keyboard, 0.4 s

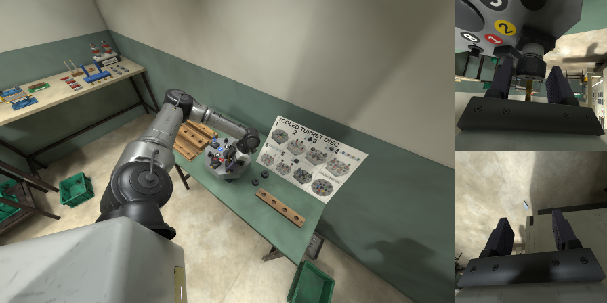R 261 369 -432, 0 100 0, 80 0 -61, 61. L 10 622 428, -55 82 -17, 29 0 -96, 53. Base. Head 75 52. Camera 770, 0 78 62, 100 0 0

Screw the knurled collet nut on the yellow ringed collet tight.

L> a1 w1 q48
